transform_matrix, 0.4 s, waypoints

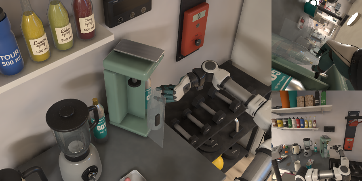R 769 -328 1122, 76 61 -21, -63 78 0, 21, tips 15 22 124, 16 71 125, 6 45 63, -10 43 55. Camera 80 324 2054, 57 -44 -69, -63 -77 -2
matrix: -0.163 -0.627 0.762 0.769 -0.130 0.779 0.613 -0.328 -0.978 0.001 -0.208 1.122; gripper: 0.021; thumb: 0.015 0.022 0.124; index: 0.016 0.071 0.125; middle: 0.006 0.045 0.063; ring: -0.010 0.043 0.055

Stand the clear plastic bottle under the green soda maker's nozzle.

matrix: -0.162 -0.626 0.763 0.802 -0.129 0.780 0.613 -0.295 -0.978 0.001 -0.207 1.123; gripper: 0.006; thumb: 0.014 0.036 0.121; index: 0.017 0.057 0.122
